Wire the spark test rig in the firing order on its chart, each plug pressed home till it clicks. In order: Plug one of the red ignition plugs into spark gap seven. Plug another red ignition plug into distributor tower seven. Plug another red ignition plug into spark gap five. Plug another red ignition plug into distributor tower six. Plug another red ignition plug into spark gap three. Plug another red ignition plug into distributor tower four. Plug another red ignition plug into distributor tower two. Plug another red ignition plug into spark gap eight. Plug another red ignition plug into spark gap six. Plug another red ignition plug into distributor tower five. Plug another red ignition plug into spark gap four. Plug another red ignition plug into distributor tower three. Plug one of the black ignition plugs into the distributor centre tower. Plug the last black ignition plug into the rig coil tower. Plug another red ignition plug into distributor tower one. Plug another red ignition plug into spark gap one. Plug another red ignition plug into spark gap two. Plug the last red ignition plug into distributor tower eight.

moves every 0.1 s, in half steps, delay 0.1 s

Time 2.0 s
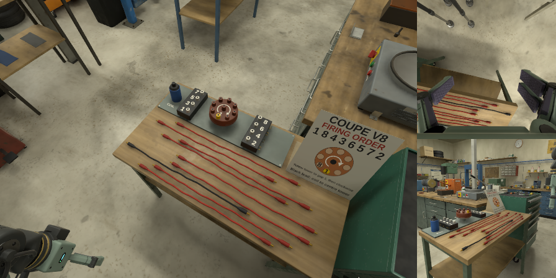C560 R413651252500600500404500528120e403632172

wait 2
B501501500
B501502499
B502503498
B502504498
B503505498
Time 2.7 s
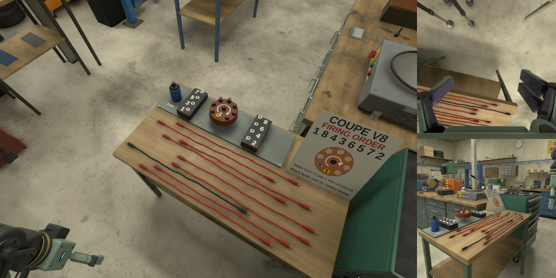C560 R413651253500600500404500529120e403632173

B503505498
B504506497
B504507497
B504508497
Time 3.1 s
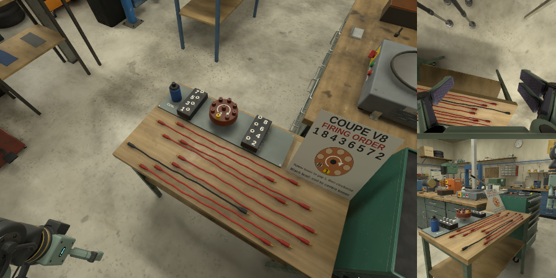C560 R412651255500600500404500529120e401632175

B505508497
B505508496
B505509496
B505509496
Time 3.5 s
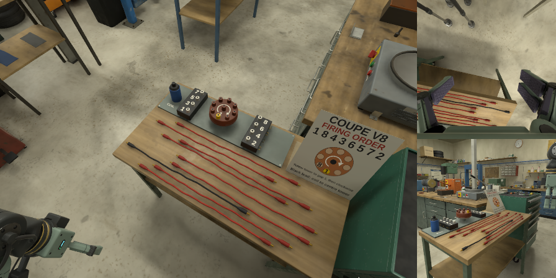C560 R411651258500600500405500530120e399632179

B506509496
B506509495
B506510495
B505509496
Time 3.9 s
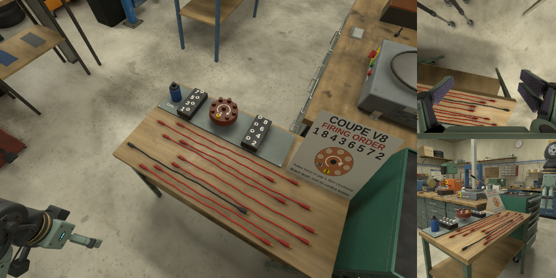C560 R410651263500600500405500532120e397632183

B505509496
B505509496
B505508497
B504507497
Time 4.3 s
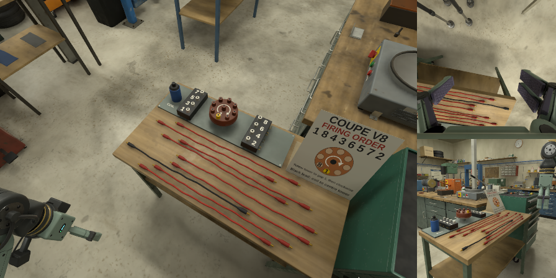C560 R409651266500600500406500533120e394632188

B504507497
B504507497
B503506498
B503504498
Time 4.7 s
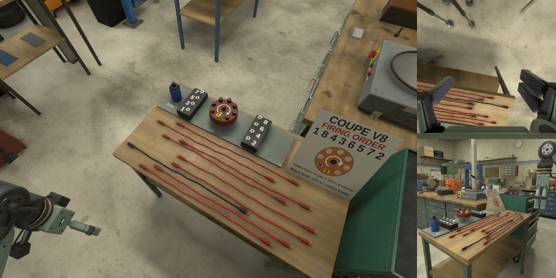C560 R407651270500600500406500534120e393632191

B502503498
B502503498
hold
hold
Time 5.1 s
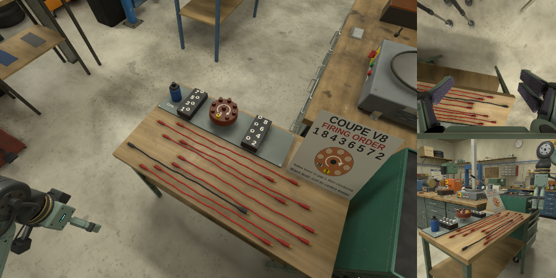C560 R407651271500600500406500534120e392632193

hold
hold
hold
hold
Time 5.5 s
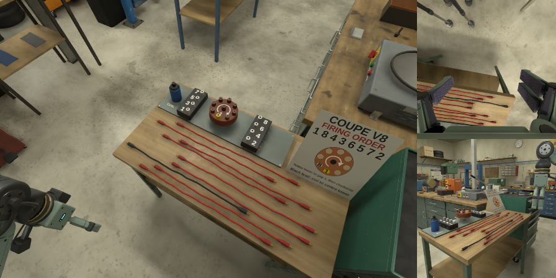C560 R407651272500600500406500534120e392632193

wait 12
R500500500500466500500
R500500500500430500500e502496498
R500500500500406500500e500500500
R500500500500394500500e500500502
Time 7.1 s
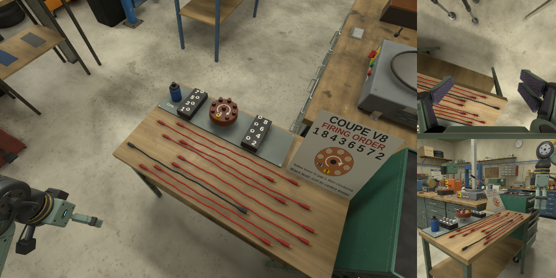C560 R407651272500600500401500510120e392631192

R500500500500386500500e500500500
R500500500500384500500e500500500
R500500500500390500500e500500502
R500500500500404500500e500498498
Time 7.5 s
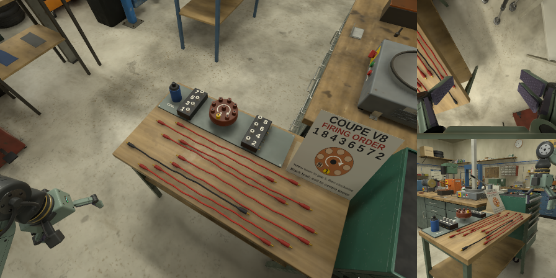C560 R407651272500600500425500434120e392631192

R500500500500440500500
hold
hold
hold
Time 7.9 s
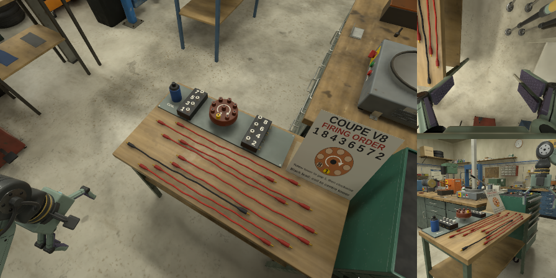C560 R407651272500600500463500407120e392630192

B503501499
B513505495
B528510489
B542514483
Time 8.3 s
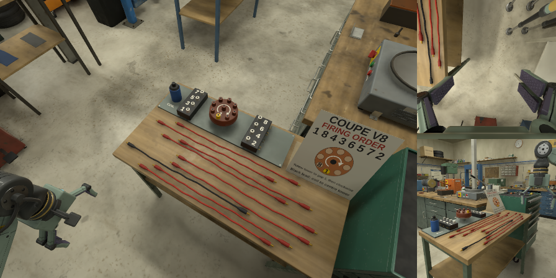C560 R408651275500600500461500408120e393630194

B551517479
B556518478
B555518478
B552517479
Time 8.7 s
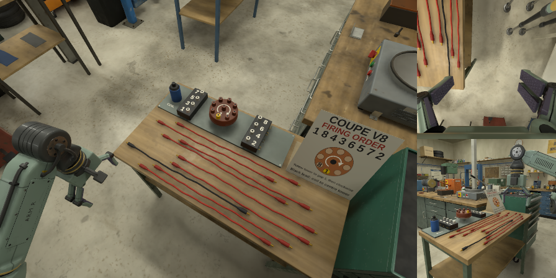C560 R418651301500600500456500410120e397630219

B543514482
B530510488
B516506494
B505503498
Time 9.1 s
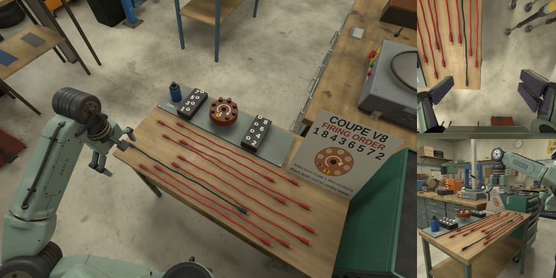C560 R427651321500600500452499412120e402630242

B499505498
B499512497
B500519496
B501525494
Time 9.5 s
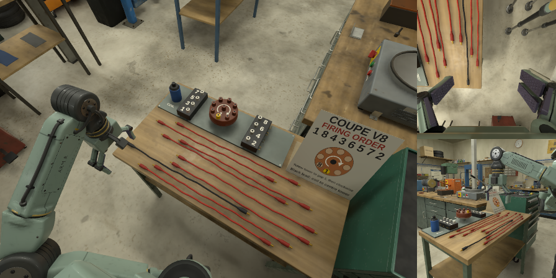C560 R425651322500600500451500413120e401630245

B501530493
B501534492
B501537491
B502540490
